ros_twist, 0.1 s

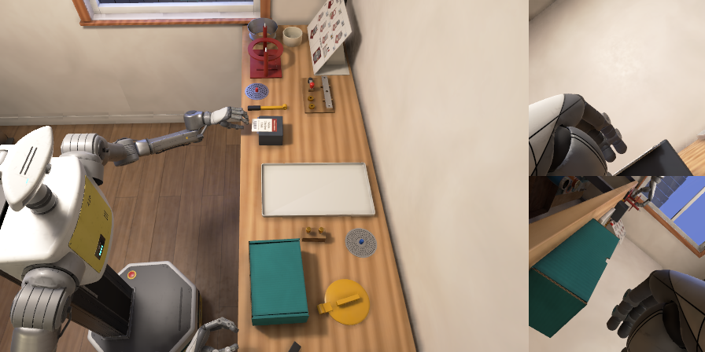R 506 -293 1002, 100 -4 7, 3 100 9, 29, tips 15 28 134, 24 73 135, 7 73 135, -12 75 132. L 571 619 940, 86 -7 -50, -50 4 -86, 30, tips 15 -27 134, 25 -74 135, 6 -74 135, -12 -75 131. Base. Camera 583 -502 2194, 4 55 -83, 100 -7 0

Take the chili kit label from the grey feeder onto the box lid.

right_twist: {linear: {x: 0.000, y: 0.000, z: 0.000}, angular: {x: 0.00, y: 0.00, z: 0.00}}
right_gripper: {position: 0.029}
right_thumb: {thumb_x: 0.000, thumb_y: 0.000, thumb_z: 0.000}
right_index: {index_x: 0.000, index_y: 0.000, index_z: 0.000}
right_middle: {middle_x: 0.000, middle_y: 0.000, middle_z: 0.000}
right_ring: {ring_x: 0.000, ring_y: 0.000, ring_z: 0.000}
left_twist: {linear: {x: 0.068, y: -0.007, z: -0.001}, angular: {x: 0.00, y: 0.00, z: 0.00}}
left_gripper: {position: 0.030}
left_thumb: {thumb_x: 0.000, thumb_y: 0.000, thumb_z: 0.000}
left_index: {index_x: 0.000, index_y: 0.000, index_z: 0.000}
left_middle: {middle_x: 0.000, middle_y: 0.000, middle_z: 0.000}
left_ring: {ring_x: 0.000, ring_y: 0.000, ring_z: 0.000}
cmd_vel: {linear: {x: 0.000, y: 0.000}, angular: {z: 0.00}}
